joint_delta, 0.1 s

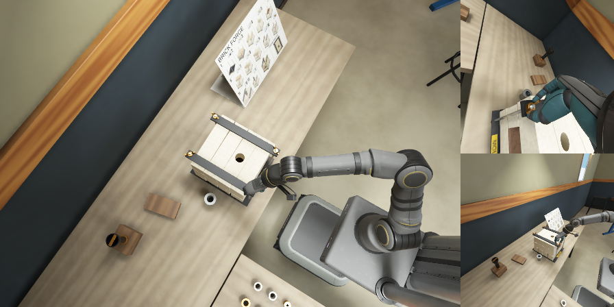R joints 52 39 76 98 -27 40 -21, 528 116 236, 0 0 -100, 70 71 0, 10, tips 8 23 104, 13 55 105, 6 37 62. Torso joints 581. Base. Camera 522 282 1243, 14 -23 -96, -86 -51 0

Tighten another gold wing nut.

R433349393561482411786497t510503500i499499500m499500500 B500500500
